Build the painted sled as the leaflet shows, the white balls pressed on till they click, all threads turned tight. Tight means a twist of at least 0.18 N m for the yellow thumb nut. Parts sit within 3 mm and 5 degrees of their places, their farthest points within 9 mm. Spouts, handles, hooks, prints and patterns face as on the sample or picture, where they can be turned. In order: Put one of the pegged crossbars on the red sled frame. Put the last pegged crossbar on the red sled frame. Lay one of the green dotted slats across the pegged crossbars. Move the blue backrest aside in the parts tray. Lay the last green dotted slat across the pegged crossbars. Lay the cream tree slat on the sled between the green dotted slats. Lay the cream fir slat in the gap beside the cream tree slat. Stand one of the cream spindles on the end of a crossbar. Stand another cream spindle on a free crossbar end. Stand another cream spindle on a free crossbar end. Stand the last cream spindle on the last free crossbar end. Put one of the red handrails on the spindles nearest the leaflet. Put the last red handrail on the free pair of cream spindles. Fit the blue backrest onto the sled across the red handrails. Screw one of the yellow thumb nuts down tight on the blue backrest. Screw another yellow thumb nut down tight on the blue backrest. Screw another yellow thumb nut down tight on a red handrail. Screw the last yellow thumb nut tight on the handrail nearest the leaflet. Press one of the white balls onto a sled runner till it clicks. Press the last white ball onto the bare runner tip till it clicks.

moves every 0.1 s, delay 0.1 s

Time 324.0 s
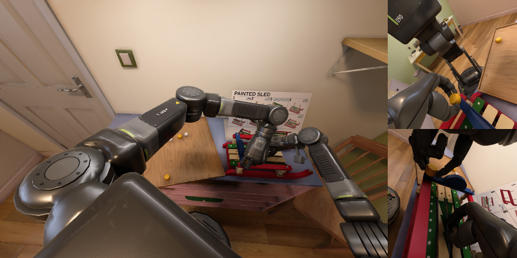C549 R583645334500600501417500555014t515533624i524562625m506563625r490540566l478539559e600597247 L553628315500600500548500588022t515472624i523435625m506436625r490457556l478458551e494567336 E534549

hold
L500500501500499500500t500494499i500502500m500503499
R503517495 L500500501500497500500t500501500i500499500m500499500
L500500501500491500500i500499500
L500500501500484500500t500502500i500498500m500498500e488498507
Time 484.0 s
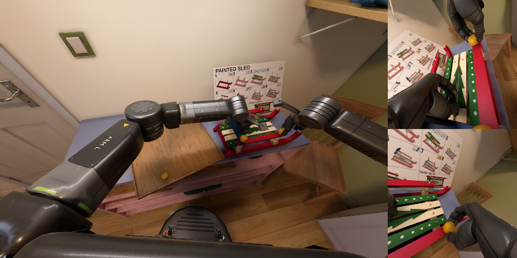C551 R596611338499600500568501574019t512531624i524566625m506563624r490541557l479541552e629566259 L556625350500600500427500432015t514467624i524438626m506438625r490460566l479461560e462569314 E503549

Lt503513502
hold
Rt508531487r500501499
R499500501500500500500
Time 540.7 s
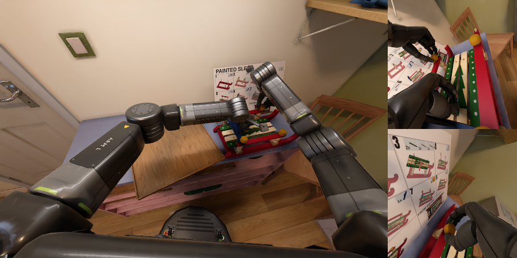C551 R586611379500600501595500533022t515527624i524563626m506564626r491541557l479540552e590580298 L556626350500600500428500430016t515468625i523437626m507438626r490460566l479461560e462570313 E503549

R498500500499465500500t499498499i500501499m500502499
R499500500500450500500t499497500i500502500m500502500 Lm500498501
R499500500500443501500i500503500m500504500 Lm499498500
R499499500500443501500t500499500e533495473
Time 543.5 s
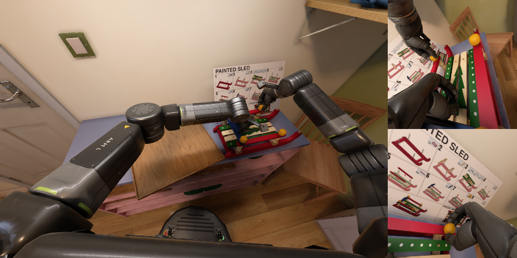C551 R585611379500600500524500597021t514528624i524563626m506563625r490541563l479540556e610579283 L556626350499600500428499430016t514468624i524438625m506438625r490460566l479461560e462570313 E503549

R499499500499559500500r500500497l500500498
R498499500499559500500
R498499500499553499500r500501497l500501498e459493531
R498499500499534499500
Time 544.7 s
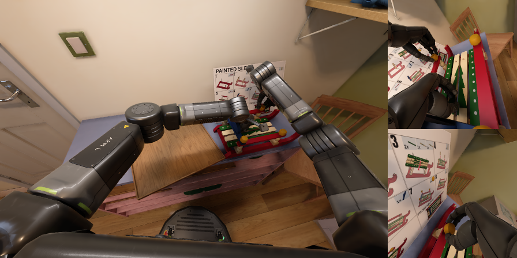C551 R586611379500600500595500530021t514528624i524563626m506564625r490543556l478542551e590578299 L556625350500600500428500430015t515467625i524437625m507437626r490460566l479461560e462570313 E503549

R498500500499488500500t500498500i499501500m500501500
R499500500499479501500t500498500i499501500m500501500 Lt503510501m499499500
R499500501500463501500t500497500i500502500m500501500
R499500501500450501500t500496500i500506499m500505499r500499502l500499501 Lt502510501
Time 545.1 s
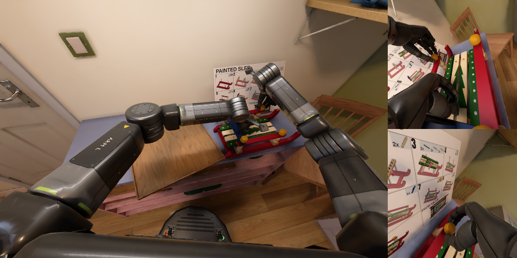C551 R585611379499600499586501551025t514526624i524566626m506566626r490542557l478542551e594579296 L556625350500600500428500430015t515468624i524437625m506438626r490460566l479461560e462570313 E503549

R500500500500444500500t501497500r500498503l500498504e538498470
R500499499501443500500i500503499r500499506l500499503
R500498499501445500500t501500500m501501500r500500504l501499505
R499498500501448501500i500499500r500500503l501499504e516491487 Lm501499501
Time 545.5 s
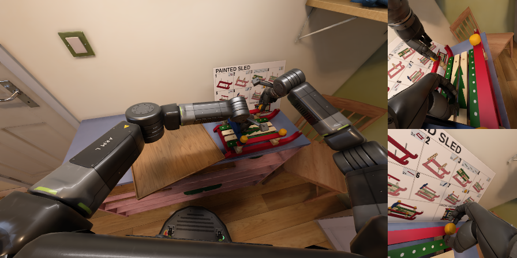C551 R585611378500600499523501597033t515523624i524571625m506571625r490540561l478540554e608579285 L556625350499600500428500430016t515469624i523438625m506438625r490460566l479461560e462570313 E503549

R500499501500450501500r500500502l501499504
R501499501500452501500r500500502
R500499501500451501500r500500502l500500502
R500499501501452500500r500500502 Lm500498501
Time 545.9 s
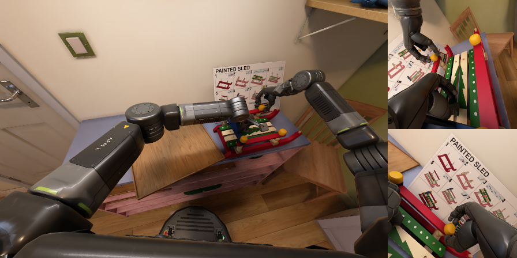C551 R585611378500600499454501589032t515523624i524570625m507571625r490540564l479539559e611576283 L556626350499600500428500430016t515469624i523438625m506438625r490460566l479461560e462570313 E503549

R499499501501454500500
R499499500501470500500 Li501498501
hold
Lt502508502
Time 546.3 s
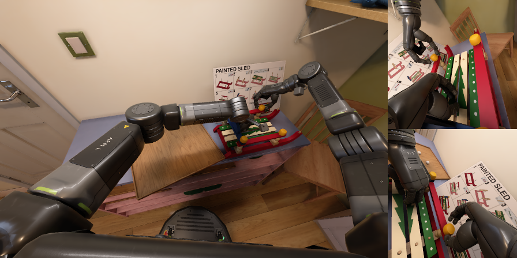C551 R585611379500600500416500554032t515523624i524570625m507571625r490540565l479539560e603572292 L556626349500600500428500430016t515469624i524439625m506438625r490460566l479461560e462570313 E503549

hold
hold
hold
R499500500499502500500t500502500i500498500m500498500 Lt502508502i500497500m501497500
R499500500499504500500t500504500i500496500m500496500
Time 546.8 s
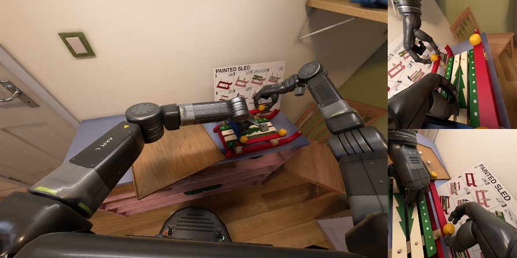C551 R585611379500600500416500554032t515523624i524570625m507571625r490540565l479539560e603572293 L556625350500600500428500430016t515469624i524439625m506438625r490460566l479461560e462570313 E503549

R499500500500510500500t500504500
R500499500500518500500t500499500i500496500m500496500 Lt502508502i501498501m500499501
R499499500500530500500i500496500m500496500
R499500500500541500500i500496500m500496500 Lm499500501
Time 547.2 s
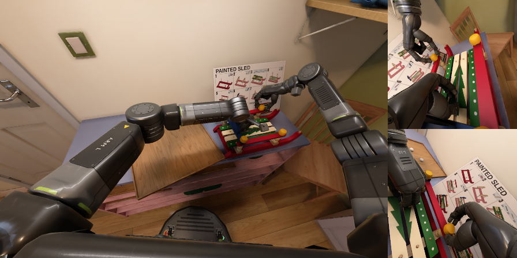C551 R585611379500600499425501566027t514525624i524566625m507567625r490540565l479539560e606574290 L556626350499600500428499430017t515468624i524437625m507436625r490460566l479461560e462570313 E503549

R499500499500547500500i500496500m500496500
R499499500500549500500i500498500m500501500
R499500500500550500500t501508499i499498499m499497499l500500499 Li500499500m500500501
R500500500500552500500t502515497i499495498m499493497r500500497l501500497 Lm500501500
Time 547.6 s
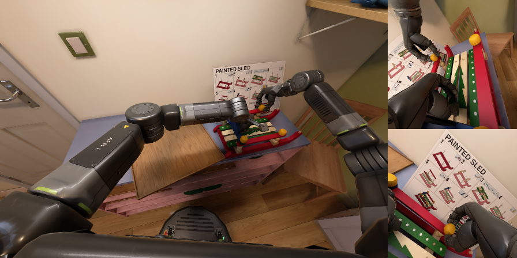C551 R585611379500600499478501597026t515524624i524563625m507565626r490540565l479539560e612576282 L556625350500600500428500430017t515468624i524437626m506436625r490460566l479461560e462570313 E503549

R500500501500556500500t502520495i498492497m499490496 Li499500500
R500500501500558500500t501516495i498491497m500489496
R500500501500558500500t501516495i498490497m500488496r500500497l501500497
R500499500499559500500
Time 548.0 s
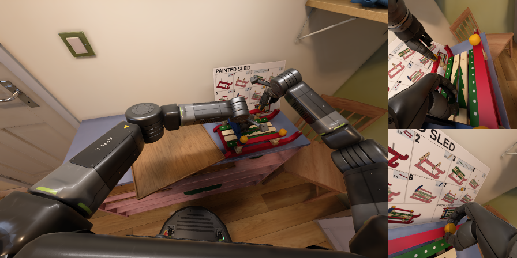C551 R585611379499600500553501585021t516528624i524563625m506565625r490540563l479539557e606579288 L556626349500600500428500431017t514468624i524436626m506437625r490460566l479461560e462570313 E503549

R500499500499553499500t500516495r500500497 L495516499500499500500i499501500m500501500
R499499499499533499500t500517495r500500497l500500498
hold
R499500499500502500500
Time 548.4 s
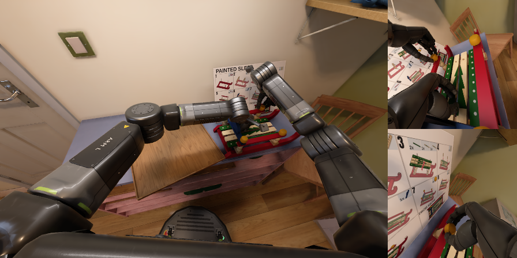C551 R585611379500600500595500532020t516528624i524562625m506565626r491540560l479539554e591578298 L557625349500600500428500430016t514468624i524437626m506438625r490460566l479461560e462570313 E503549

Rr499501498l500501498e502497500
hold
hold
R499499500500500500500
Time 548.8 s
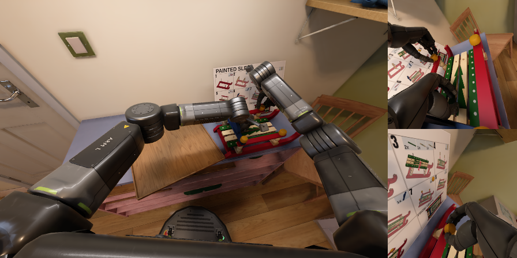C551 R585611379500600500596499529020t516528624i524562625m506565625r490541557l479540552e591577299 L556625349500600500428500430016t514468624i523438626m506438625r490460566l479461560e462570313 E503549

Rt499517495r500502499l500501499 Li500500499
Lt503509502
Lm500500501
hold
R499499500500500500500 Li500500501
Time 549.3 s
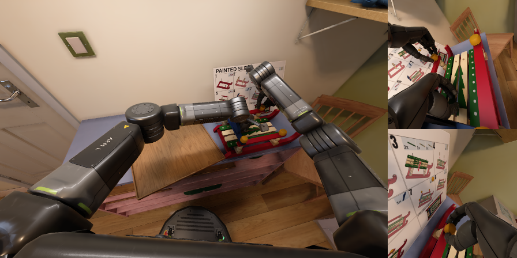C551 R585611379501600501596499529020t515528624i524562625m506565625r490542556l478541551e590577299 L556625349500600500428500430015t515468624i523438625m506438625r490460566l479461560e462570313 E503549

hold
hold
Lm500498500
R499499499500499500500t500511497i499494498m500493497 Lt503508502i501500500
R499499499499497501500t500503500i500499500m500498500
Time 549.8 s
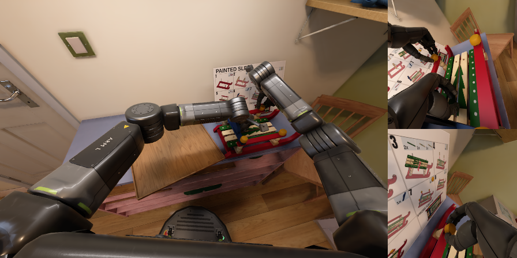C551 R585611379501600501596499529020t515528624i524562625m506565626r490542556l478541551e590577299 L556625349500600500428500430016t515469624i523438626m506438625r490460566l479461560e462570313 E503549

R499500499499493501500t500499500i500501500m500501500
R499500499499487501500t499499500i500501500m500501500 Lm500501500
R499500499500477501500t499498500i500502500m500502500 Lt502508502i500499500
R499500500500461501500t499497500i500502500m500502500
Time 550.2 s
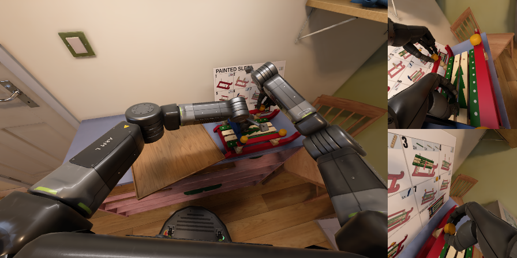C551 R585611379500600500591500542024t516526624i524564625m506566626r490542556l478541551e593578298 L556625350500600500429500430016t515468624i524438625m506437625r490460566l479461560e462570313 E503549

R499500500500449500500t500496500i499503500m500504500
R500499500500443500500t500498500e537497470
R499499500500442501500i500503500r500498502l500499502 Lt501508502
R499499500501445501500i500503500r500498506l500498505 L496517498
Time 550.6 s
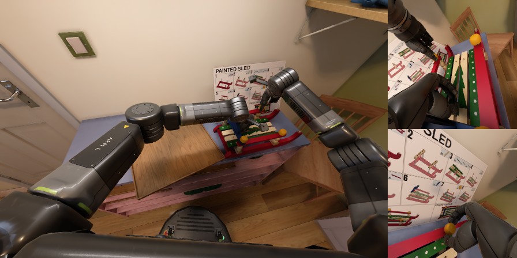C551 R585611379500600499541501591031t515523624i523567625m506570626r490542556l478541551e606579288 L556625350500600500428500430016t515468624i524437625m506438625r490460566l479461560e462570313 E503549

R499499500501448501500m500500499l500499504e516491487
R500498501501451501500 Lt501509502
R501498502501452501500r500500502l501500502
R500500502500453501500r500500502
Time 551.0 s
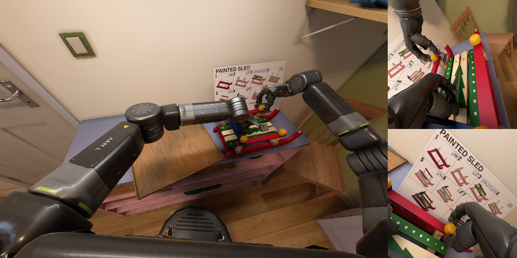C551 R585611378501600499469501595032t515523624i523570625m506570625r490540562l478540555e613575282 L556625350500600500428500430015t515468624i524437625m506438625r490460566l479461560e462571313 E503549

R500499501500452500500r500500502l500500502 Lm500499500
R499499501501454500500r500500502l500500502 Li500501500
R498499501501471500500r500500502
R498500500500488500500r500500502l500500502
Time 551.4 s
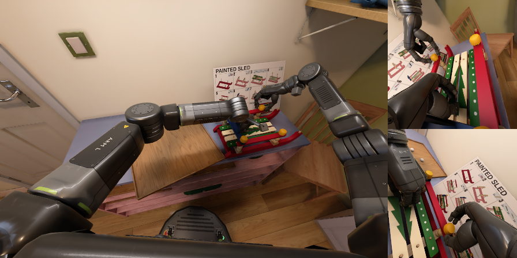C551 R585611379500600500418500558032t515523624i523570625m506570625r490540564l478540558e605573291 L556625350500600500428500430016t515468624i524438625m506438625r490460566l479461560e462571313 E503549

hold
hold
hold
R500500501500502500500t500504500i500495500m500496500 Lt501510501
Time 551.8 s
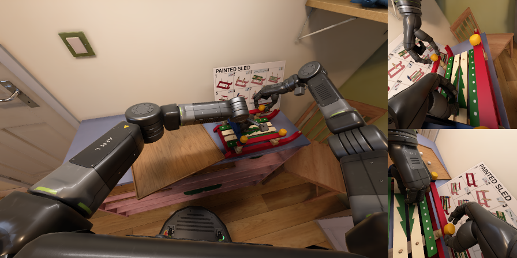C551 R585611378500600499416501554032t515523624i523570625m506570625r490540566l478540559e603571293 L556625350500600500428500430015t515468624i524438625m506437625r490460566l479461560e462571313 E503549

R500500501500503500500l501499500
R500499500500507500500t500504500i500495500m500496500 Li500499500
R499499500500514500500t500498500i500495500m500496500 L495516498t502509502
R499499500500527499500i500499500m500496500
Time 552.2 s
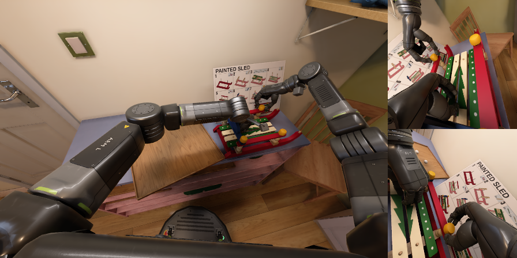C551 R585611378500600499420501560025t515526624i524565625m506566625r490540566l479539559e604572292 L556626349499600500428499430016t514469624i524439625m506438625r490460566l479461560e462570313 E503549

R499500500500539499500t500498500m500496500
R499500499500546500500i500501500m500495500
R499500499500548500500t500506499i500496499m500498499e510509485
R499499500500548500500t501518496i499490498m499493497r500500498l500501498 Lt503508502
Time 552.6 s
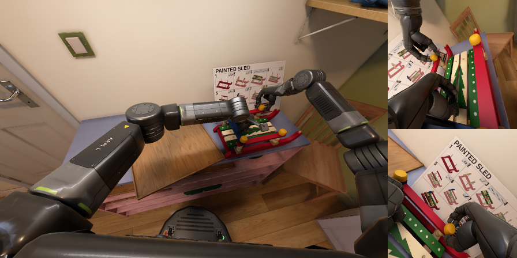C551 R585611378501600499464501593026t515523624i524565626m507564626r490540566l479539559e611575284 L556626349499600500428499430016t514469624i524438625m506438625r490460566l479461560e462570313 E503549

R500500500500550500500t503528491i498485495m499487494r500500497 Lm500500501
R500499500500551500500t503529490i498485495m499485493l501500497
R500499500500551500500t503529489i497484494m499483492r500500497l501500498
R500499500500550500500r500500497l501500498
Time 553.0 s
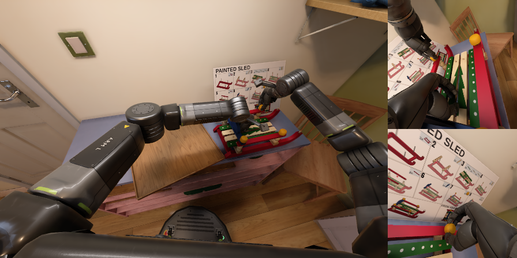C551 R585611378500600499533501594020t515528624i524562625m506564625r490540563l479539557e610578284 L556625349499600500428499430016t514469624i524438625m506438625r490460566l479461560e462570313 E503549

R500499500500550500500l500500498e472497526
R500499500500550500500t503526490m500484493r500500497l500500498 Lm501499501
R499499500499549499500l500500498
R499499499499534499500t502521493i498488496m500487495r500501497l500501498
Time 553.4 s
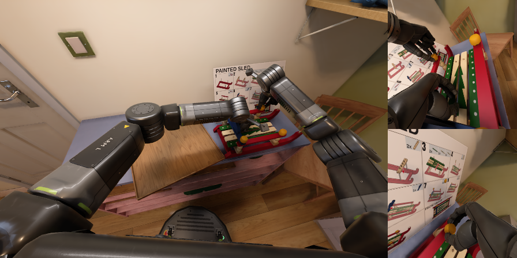C551 R585611379499600500587501550020t515528624i523562625m506563625r490540560l479539554e598578294 L556625349499600500428500430016t515469624i524438625m506438625r490460566l479461560e462570313 E503549

Rt502522493i498487496l500501498 Li499499501
R499499499500503500500t502525491i498485495m500485493
Rt502528490i498483494m500483493r499501498l500501499 Lt503507503
Rl500501499 Lm500498501
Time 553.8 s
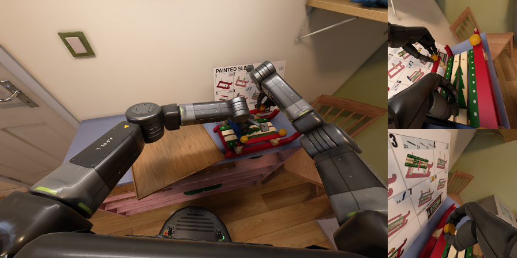C551 R585611378500600500596500529020t516528624i524562626m506564626r490541558l479540552e591577299 L556625349500600500428500430016t514469624i523438626m507438625r490460566l479461560e462570313 E503549

R498500499500498500500t501517495i498490497m499490496r500501499 Li500498500
R498500500500497501500t500503499i499499499m499498499r501500501l500499500 Lt504508502m499499501
R498500500500493501500t500499500i499501500m499501500r501499501l500499501
R498500500499486501500t500498500i499501500m500501500r500499501 Li501500500
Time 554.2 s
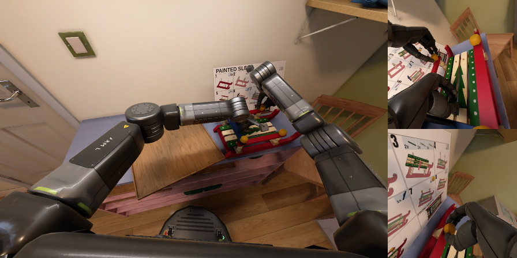C551 R586611379500600500595500531022t516527624i524563626m506565626r491541557l478541551e591577299 L556625349500600500428500430016t515467625i523437626m506437626r490460566l479461560e462570313 E503549

R499500500499475500500t500498500i499501500m500501500e522500486 Lt503509502i500501500
R499500500500459500500t499497500i500502500m500502500 Lt503509501
R499500500500447501500t499495500i500506499m500506499r500500502l501500502 Lm500499500
R499500500500443501500t499497500i500506499r500498503l501499504
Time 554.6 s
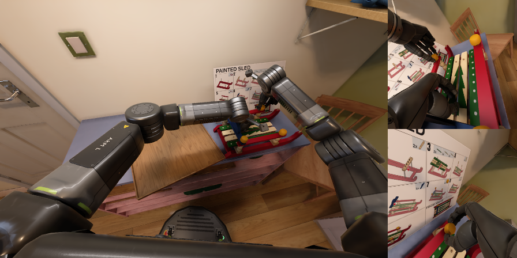C551 R585611378500600499573501569027t516525624i524566626m506567626r490541558l478540552e600578293 L556625349500600500428500430016t515468624i524437626m506438626r490460566l479461560e462570313 E503549

R500499500501443501500t500499500m500503499r500499505l500499503e530495473 Lt503509502
R499498500501445501500i500501500
R499498501501448501500m500499500l500500502e515489488
R499499501501451501500r500500502
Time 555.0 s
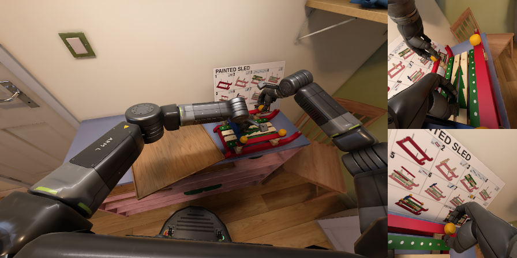C551 R585611378500600499501501600034t515523624i524571625m506571625r491539562l478539556e611577283 L556626350500600500428500430016t515469624i523438626m506438625r490460566l479461560e462571313 E503549

R501498501501453501500r500500502 Li501500500
R500499502501453501500l500500502 Lm501499500
R500499502501452500500r500500502
R499499501501456500500 Lt502509502
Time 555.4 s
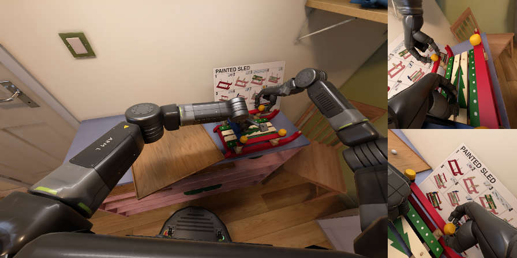C551 R585612379500600499438501579033t515523624i524571625m506571625r491539564l478539558e611574285 L556626350500600500428500430016t515468624i524438625m506437625r490460566l479461560e462571313 E503549

R498499500500472500500r500501501l501500501
R499500500500489500500
hold
Li500499499
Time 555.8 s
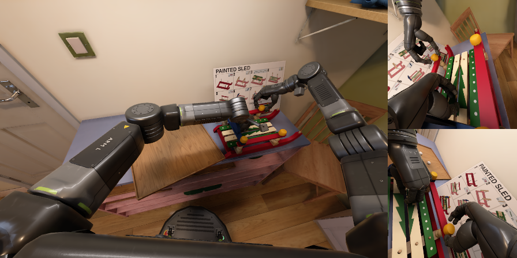C551 R585611379500600500416500554033t516523624i524571625m506570625r491540566l479539559e603571293 L556626350500600500429500430016t515468624i524438625m507437625r490460566l479461560e462571313 E503549

Rt499499500 Lm499500500
R499499500500501500500t499504500i500496500m500495500 Li499499500
R499499500500502500500 Lm499501500
R499499500500506500500i500496500m500495500 Lt501509502i500500501
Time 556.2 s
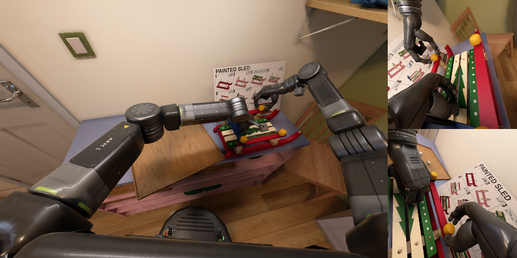C551 R585611379500600500416500554030t515524624i524569625m506568625r491540566l479539559e603571293 L556626350500600500428500430016t515468624i524437625m506437625r490460566l479461560e462571313 E503549

R499500500500510500500t500498500i500496500m500495500 Li500501500
R500500500500521499500i500496500m500495500
R500500500500535499500i500496500m500495500
R499500499500544500500i500496500m501500500
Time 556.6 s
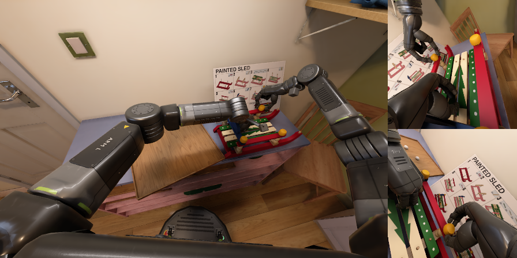C551 R585611379501600500430501572026t514523624i524564625m506563626r491540566l479539559e607573289 L556626349500600500428500430016t515468624i524438625m506438625r490460566l479461560e462571313 E503549

R500500499500547501500t501505499i500498499m500497498e513509483 Lm501500500
R500500500500548500500t502517497i499494498m500491496r499500498l500500498
R500500501500549500500t503528491i498489495m499484493r500500497
R500500500500550500500t503528490i498487495m499483492l500500497
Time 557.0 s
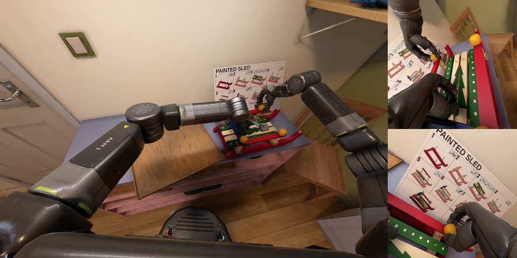C551 R585611379500600499490501599021t515527624i524562625m507564626r490540565l479539558e612576282 L556625349500600500428500430016t515468624i524438625m507438625r490460566l479461560e462570313 E503549

R500500500500551500500t502528490i498486495m499482492r500500497
R500500500499551500500r500500497l501501498
R499500500499551500500l501501498e472500526
R499500500499551500500m498481492r500500497l500501498
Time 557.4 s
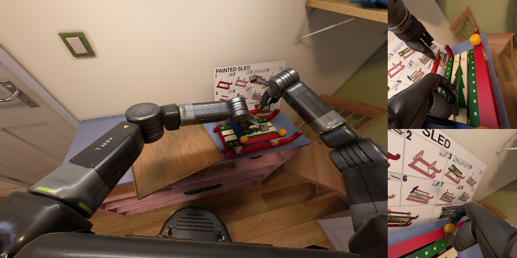C551 R585611379499600500558501581020t515528624i524561625m507564626r490540561l479540556e607578287 L556626349500600500428500430016t515468624i524438625m507438625r490460566l479461560e462570313 E503549

R499500500499550499500e463494529 Lt501510501
R499500499499541499500t503527490r500500497l500500498 Li501501501
R498500499500522499500
R498500499500507500500r500501498l500501498 Lm499499501
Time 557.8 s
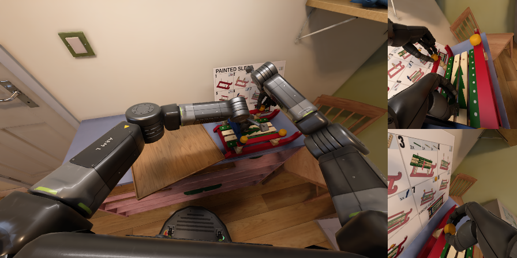C551 R585611378500600500595500532019t515528624i524560624m507564626r491540558l479541553e593576298 L556626349500600500428500430016t515470624i524439625m507438625r490460566l479461560e462570313 E503549

Lt501507502i501498501
Li500497501
Rt503522493i498490497m499485494r499501499l500500499 Lt501506502i500496501m500499500
R498500499499498500500t501509498i499496499m500494498r499500500
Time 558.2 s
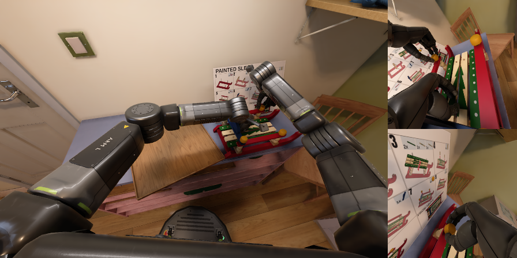C551 R585611379500600501596500529019t515528624i524561625m507564626r491541557l478542552e591576299 L556625350500600501429501430016t515470624i524440626m506438625r490460566l479461560e462571313 E503549

R498500499499496500500t500499500i500501500m500500499r500499500l500500501 Lt502506502
R498500499499489500500t500498500m500501500r501499501l500500501 Li501496501
R498500500500481501500t499498500i500501500m500501500 Li501496500
R499501500500466501500t499498500i500501500m500501500
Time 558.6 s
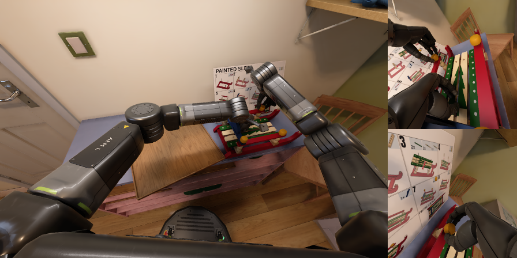C551 R585611378500600500592500539024t515526624i525564625m507566626r491540557l478541552e593576298 L556625349500600500428500430016t515468624i524438626m506437625r490460566l479461560e462571313 E503549

R499500500500452500500t500495500i500504499m500505499r500500501e537500473
R499500500500444500500t500497501i499506500m500506499r499499502l501498503
R499499500500443501500i499506500m500504499r499501505l500499503 Lm500501500
R500499500500445501500i499503501m500501500r499500504l501498505
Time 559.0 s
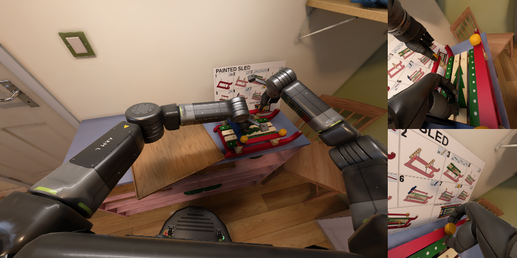C551 R585611378500600499546501589033t515522624i524568625m507571626r490540559l478540554e606577288 L556625349500600500428500430016t515468624i524437625m506437625r490460566l479461560e462570313 E503549

R500498501501449501500t500501500m500499500r500499503e518490485 Li500499501
R500498501501451501500r500499503l501499504 Lm501500500
R501498502501453501500r500500502l500500502
R500499502501453501500r500501503
